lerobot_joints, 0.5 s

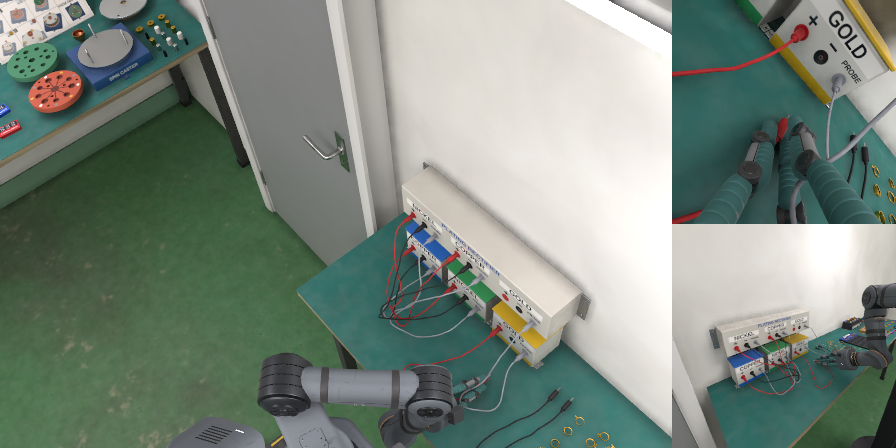R joints 11 119 91 118 -4 -101 103, 88 -449 820, 2 -88 -47, 1 -47 88, 15. Torso joints 842. Base. Camera -430 100 2564, 53 -27 -80, -60 -79 -14
{"j1.pos": 10.8, "j2.pos": 119.0, "j3.pos": 90.5, "j4.pos": 117.8, "j5.pos": -4.2, "j6.pos": -101.4, "j7.pos": 103.4, "grip.pos": 12, "t1.pos": 841.6, "forward.pos": 0.0, "left.pos": 0.0, "turn_left.pos": 0.0}

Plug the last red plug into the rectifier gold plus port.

{"j1.pos": 10.8, "j2.pos": 118.9, "j3.pos": 90.5, "j4.pos": 117.5, "j5.pos": -4.3, "j6.pos": -101.3, "j7.pos": 103.5, "grip.pos": 6, "t1.pos": 841.6, "forward.pos": 0.0, "left.pos": 0.0, "turn_left.pos": 0.0}
